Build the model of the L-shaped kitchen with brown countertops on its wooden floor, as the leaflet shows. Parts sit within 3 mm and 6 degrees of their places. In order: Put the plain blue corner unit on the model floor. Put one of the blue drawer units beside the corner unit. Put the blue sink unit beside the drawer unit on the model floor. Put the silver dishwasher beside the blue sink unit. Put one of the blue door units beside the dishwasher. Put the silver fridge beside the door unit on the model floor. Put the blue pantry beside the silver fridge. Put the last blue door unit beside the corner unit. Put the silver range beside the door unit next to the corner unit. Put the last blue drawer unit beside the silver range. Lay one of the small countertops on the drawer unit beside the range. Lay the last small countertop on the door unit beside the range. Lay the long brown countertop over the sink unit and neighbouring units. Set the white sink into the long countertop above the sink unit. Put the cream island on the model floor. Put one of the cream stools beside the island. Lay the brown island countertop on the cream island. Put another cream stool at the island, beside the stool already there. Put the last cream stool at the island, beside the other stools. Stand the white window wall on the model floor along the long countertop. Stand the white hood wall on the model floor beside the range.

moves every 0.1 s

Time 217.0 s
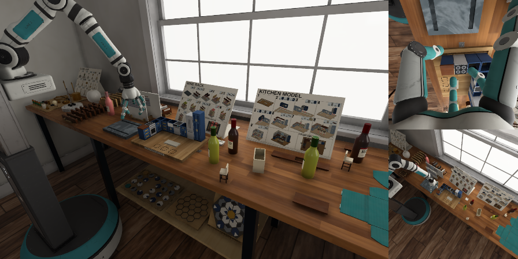C526 R406611545504600503600496504071t500456646i613464629m525535647r474535646l387464629e348464529

R469485534498456499500
R470485534498456499500
R470485534498456499500
R470485534498456500500
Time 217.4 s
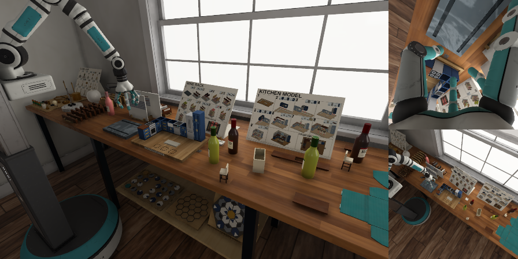C526 R394605560504600502576495565071t500456646i613464629m525535647r474535646l387464629e339458537

R469485534498456500500
R468484536498457499500
R467484537498458499500
R469485535498463500500
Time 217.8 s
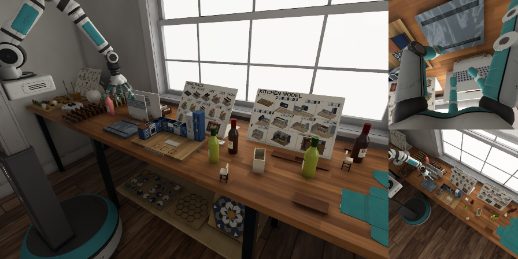C526 R380599576505600501521498598071t500456646i613464629m525535647r474535646l387464629e329452544

R473487531499470501500
R479489525500478501500
R484492517500486500500
R492495508500493500500
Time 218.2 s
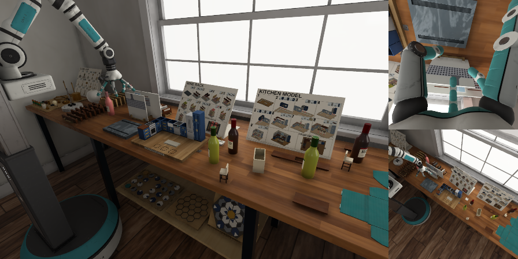C526 R371594588504600501486500599071t500456646i613464629m525535647r474535646l387464629e322450548

hold
hold
hold
hold
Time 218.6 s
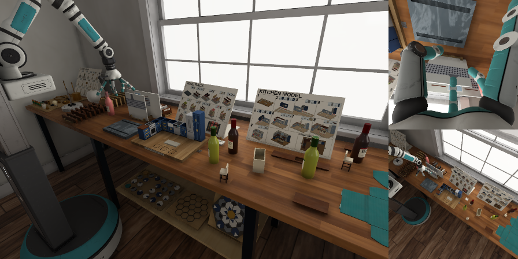C526 R370594588504600501484500599071t500456646i613464629m525535647r474535646l387464629e322450548

hold
R500500498
R501500498
hold
R500499499
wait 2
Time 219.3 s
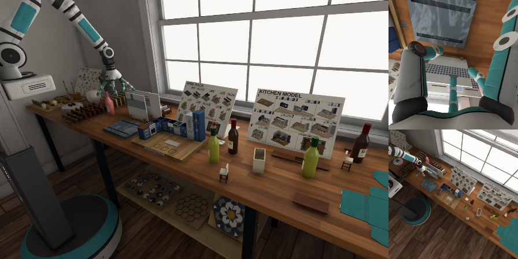C526 R371594588504600501484500599071t500456646i613464629m525535647r474535646l387464629e322450548

B500498500
B500494500
B500490500
B500486500
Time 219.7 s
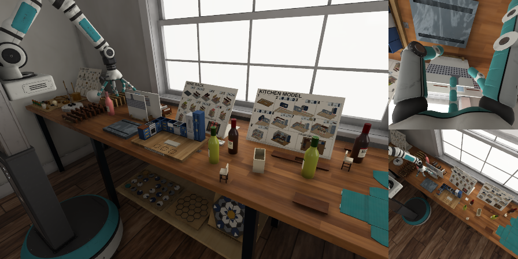C526 R373594587504600501484500599071t500456646i613464629m525535647r474535646l387464629e324450546

B499482500
B499477500
B499474500
B499470500
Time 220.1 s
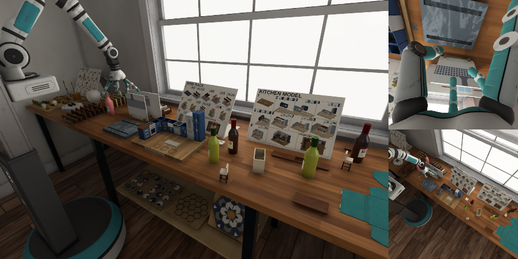C526 R381594580504600501484500599071t500456646i613464629m525535647r474535646l387464629e331450541

B499467500
B499463500
B499460500
B499456500
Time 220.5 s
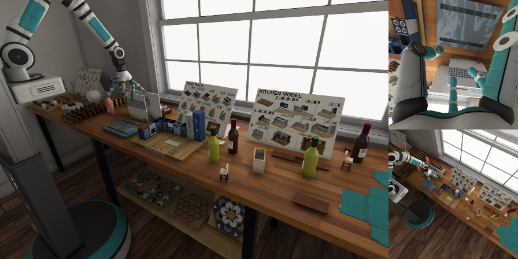C526 R394594570504600501484500599071t500456646i613464629m525535647r474535646l387464629e343450531

B499453500
B499450501
B499447501
B498444500
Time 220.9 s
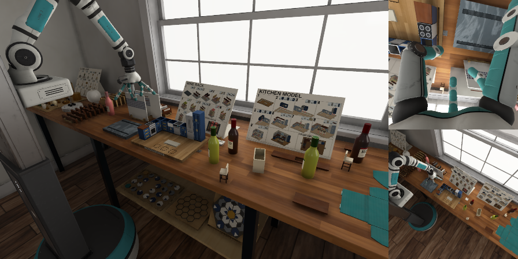C526 R411594557504600501484500599071t500456646i613464629m525535647r474535646l387464629e360450519

B498441500
B498439500
B499436500
B499434500
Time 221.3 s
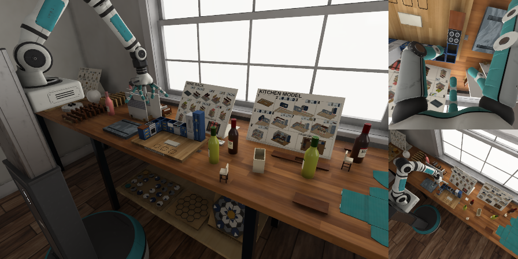C526 R432594541504600501484500599071t500456646i613464629m525535647r474535646l387464629e381450503

B498433500
B498431500
B498429500
B498428500
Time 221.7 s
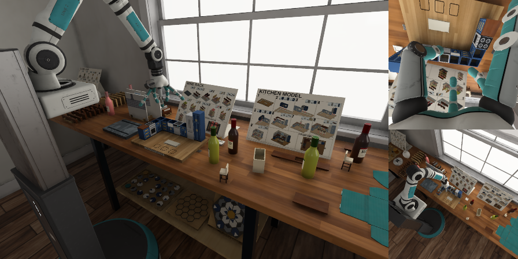C526 R456594523504600501484500599071t500456646i613464629m525535647r474535646l387464629e405450485

B498427500
B498426501
B498425501
B498425500
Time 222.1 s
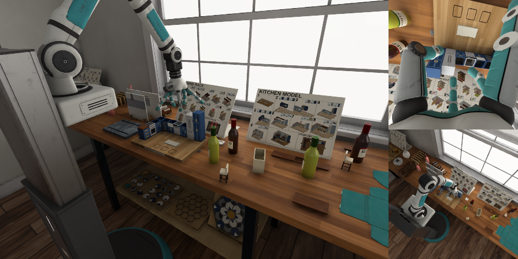C526 R482594504504600501484500599071t500456646i613464629m525535647r474535646l387464629e430450466

B498425500
B498425500
B498425500
B498425500
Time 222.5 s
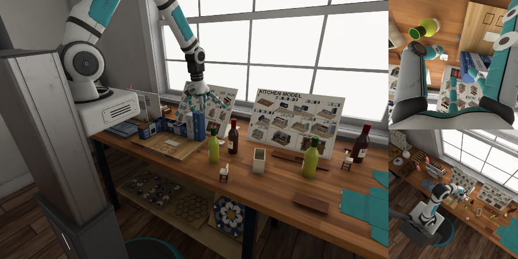C526 R508594484504600501484500599071t500456646i613464629m525535647r474535646l387464629e456450446

B498426500
B498427500
B498428500
B498429500
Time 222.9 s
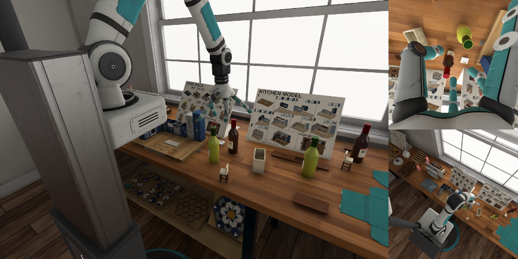C526 R533594465504600501484500599071t500456646i613464629m525535647r474535646l387464629e481450427

B498430500
B498432501
B498434501
B499437500
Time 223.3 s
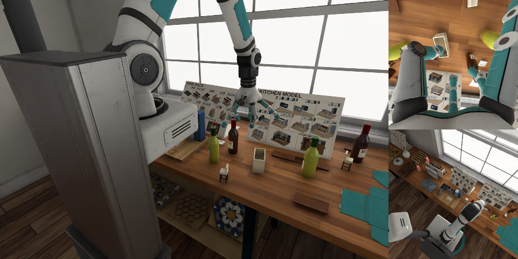C526 R556594448504600501484500599071t500456646i613464629m525535647r474535646l387464629e505450409

B499439500
B498441500
B498443500
B499446500
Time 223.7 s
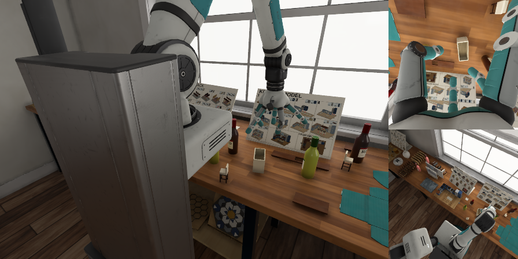C526 R576594433504600501484500599071t500456646i613464629m525535647r474535646l387464629e525450394

B499450500
B499453500
B499456500
B499459500
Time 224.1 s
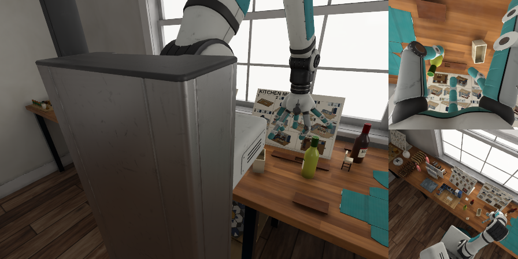C526 R592594421504600501484500599071t500456646i613464629m525535647r474535646l387464629e542450382

B499462500
B499466500
B499470500
B499474500
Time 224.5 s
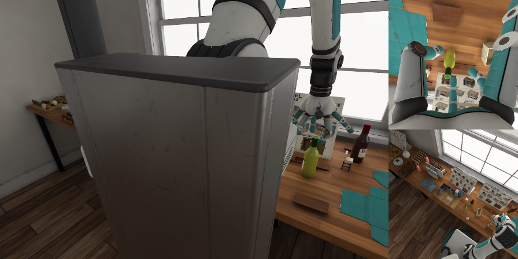C526 R603594412504600501484500599071t500456646i613464629m525535647r474535646l387464629e553450372

B499477500
B499481500
B500486500
B500490500
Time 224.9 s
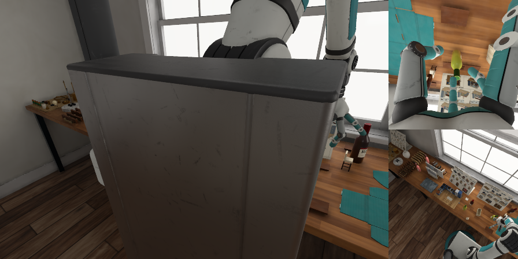C526 R609594408504600501484500599071t500456646i613464629m525535647r474535646l387464629e560450367

B500493500
hold
B502496500
B506489500
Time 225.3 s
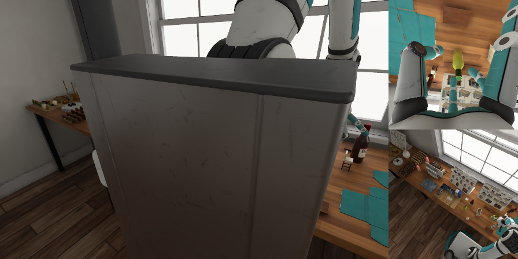C526 R611594407504600501484500599071t500456646i613464629m525535647r474535646l387464629e562450366

B510480500
B514472500
B517464500
B521457499
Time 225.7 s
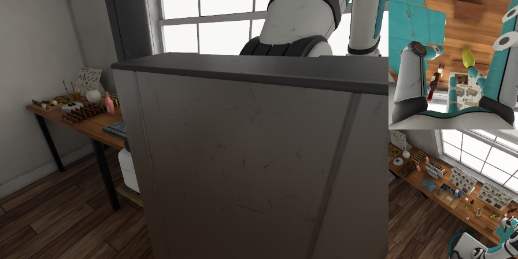C526 R625594405504600501484500599071t500456646i613464629m525535647r474535646l387464629e575450364

B524452499
B526447499
B528443500
B530440499
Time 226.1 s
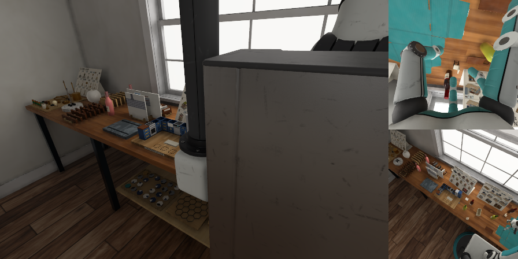C526 R651594400504600501484500599071t500456646i613464629m525535647r474535646l387464629e599450360

B531438499
B531437499
B531437499
B530438499
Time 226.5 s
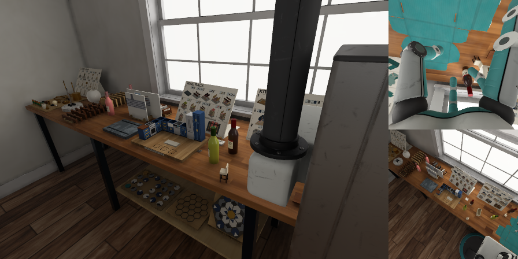C526 R681594395504600501484500599071t500456646i613464629m525535647r474535646l387464629e629450355

B529441499
B528444499
B526449499
B522455500
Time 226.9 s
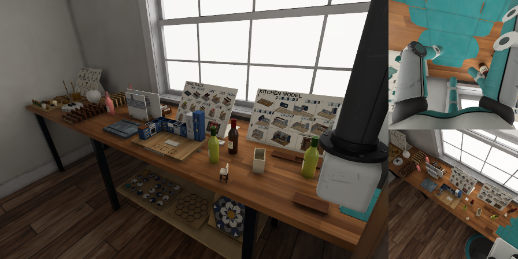C526 R708594390503600501485500599071t500456646i613464629m525535647r474535646l387464629e656450351

B519461500
B516468500
B512476499
B508484499
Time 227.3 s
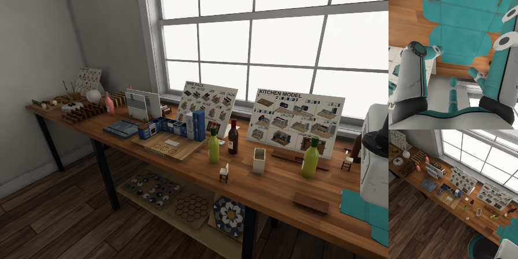C526 R722594388503600501485500599071t500456646i613464629m525535647r474535646l387464629e671450348

B504492500
hold
hold
hold
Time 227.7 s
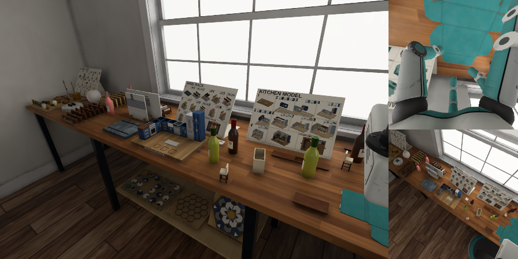C526 R722594388504600501485500599071t500456646i613464629m525535647r474535646l387464629e673450347

hold
hold
hold
hold
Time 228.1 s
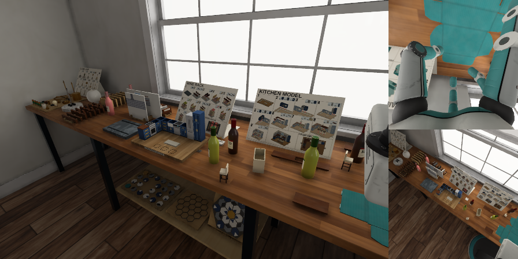C526 R722594388504600501485500599071t500456646i613464629m525535647r474535646l387464629e674450348

R496497509500495500500
R492496520500489500500
R489494530499482500500
R487493536498475500500
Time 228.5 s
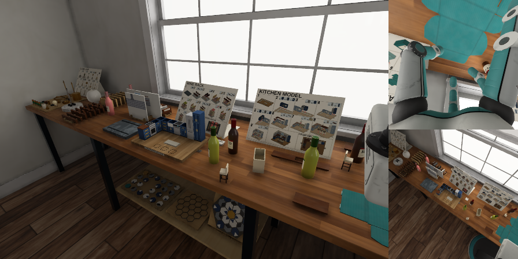C526 R719592398504600500465501594071t500456646i613464629m525535647r474535646l387464629e672451351

R485492543498468500500
R483492547499463500500
R484491547499461500500
R484491544498460500500
